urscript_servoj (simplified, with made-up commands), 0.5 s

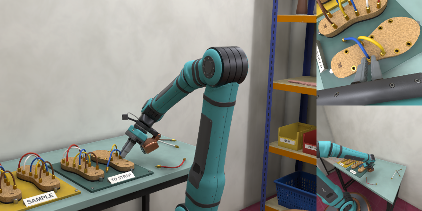R joints 11 -18 138 43 64 73, 447 63 52, 16 60 -79, 96 -26 -1, 10. Camera -980 1003 627, 77 -61 -21, -62 -79 1
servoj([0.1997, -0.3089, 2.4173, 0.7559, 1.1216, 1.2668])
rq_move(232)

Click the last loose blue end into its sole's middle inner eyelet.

servoj([0.2029, -0.3029, 2.3954, 0.7216, 1.1577, 1.2452])
rq_move(200)
